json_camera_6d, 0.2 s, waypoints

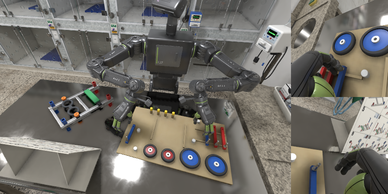R -109 148 772, -1 74 67, -73 46 -51, 46, tips 15 16 124, 24 77 125, 6 78 125, -10 41 66, -22 39 60. L 285 160 770, 1 72 69, -45 -61 65, 62, tips 15 -8 124, 24 -85 125, 6 -85 125, -10 -40 66, -21 -39 59. Base. Camera 725, 1 -73 -69
{"right": {"position": [-0.109, 0.148, 0.772], "rotation": [0.689, 0.494, -0.531, -0.725, 0.459, -0.513], "gripper": 0.046, "thumb": [0.015, 0.016, 0.124], "index": [0.024, 0.077, 0.125], "middle": [0.006, 0.078, 0.125], "ring": [-0.010, 0.041, 0.066], "little": [-0.022, 0.039, 0.060]}, "left": {"position": [0.285, 0.160, 0.770], "rotation": [-0.891, 0.319, -0.322, -0.453, -0.614, 0.646], "gripper": 0.062, "thumb": [0.015, -0.008, 0.124], "index": [0.024, -0.085, 0.125], "middle": [0.006, -0.085, 0.125], "ring": [-0.010, -0.040, 0.066], "little": [-0.021, -0.039, 0.059]}, "base": [0.000, 0.000, 0.000]}

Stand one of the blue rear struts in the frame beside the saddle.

{"right": {"position": [-0.108, 0.149, 0.770], "rotation": [0.616, 0.537, -0.577, -0.788, 0.409, -0.460], "gripper": 0.046, "thumb": [0.015, 0.016, 0.124], "index": [0.024, 0.077, 0.125], "middle": [0.006, 0.078, 0.125], "ring": [-0.010, 0.041, 0.066], "little": [-0.021, 0.039, 0.060]}, "left": {"position": [0.287, 0.159, 0.766], "rotation": [-0.858, 0.362, -0.365, -0.514, -0.592, 0.621], "gripper": 0.052, "thumb": [0.015, -0.013, 0.124], "index": [0.024, -0.079, 0.125], "middle": [0.006, -0.080, 0.125], "ring": [-0.010, -0.041, 0.066], "little": [-0.021, -0.039, 0.059]}, "base": [0.000, 0.000, 0.000]}
